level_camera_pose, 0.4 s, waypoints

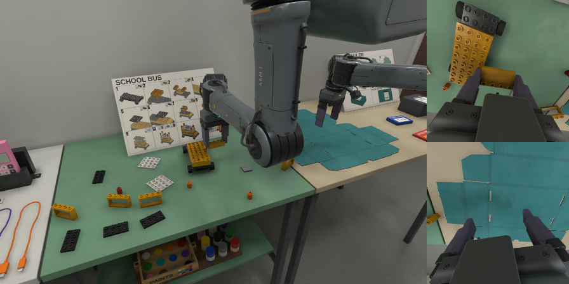R 445 434 894, 0 100 0, 80 0 60, 94. L 6 466 784, 1 100 0, 91 -1 41, 62. Base. Camera 1332, 0 51 86, 100 0 0
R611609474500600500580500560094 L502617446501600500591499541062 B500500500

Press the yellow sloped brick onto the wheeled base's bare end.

L483617460500600500597500525052
